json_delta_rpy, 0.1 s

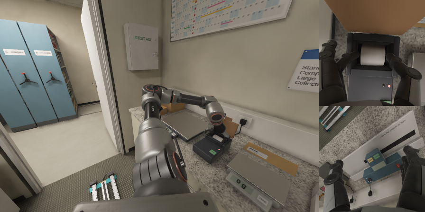R 671 3 318, 0 0 -100, 0 100 0, 126, tips 0 -75 145, 23 74 147, 0 74 147, -23 74 147. L 470 615 80, 43 25 -87, 50 -86 0, 60, tips 0 42 145, 23 -79 145, 0 -36 146, -23 -79 145. Base. Camera 57 93 519, 7 92 -39, 100 -7 0

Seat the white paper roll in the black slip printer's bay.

{"left": {"position": {"x": 3.1, "y": 2.1, "z": 14.4}, "rotation": {"roll": 0.6, "pitch": -0.4, "yaw": 0.0}, "grip": 0.57, "middle": {"middle_x": 0.0, "middle_y": 1.1, "middle_z": 0.1}}}
